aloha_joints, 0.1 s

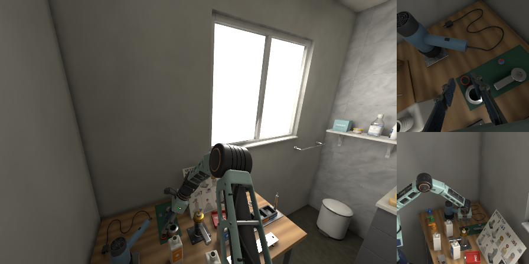R joints 24 43 21 96 22 44 77, 572 62 87, 8 49 -87, 98 -20 -3, 44. Torso joints 402. Base. Camera 7 101 728, 90 -35 -26, -36 -93 0
[0.413, 0.758, 0.370, 1.673, 0.389, 0.776, 1.352, 0.32, 0.402, 0.000, 0.000, 0.000]

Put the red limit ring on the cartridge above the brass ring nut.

[0.428, 0.779, 0.387, 1.676, 0.396, 0.759, 1.313, 0.32, 0.402, 0.000, 0.000, 0.000]
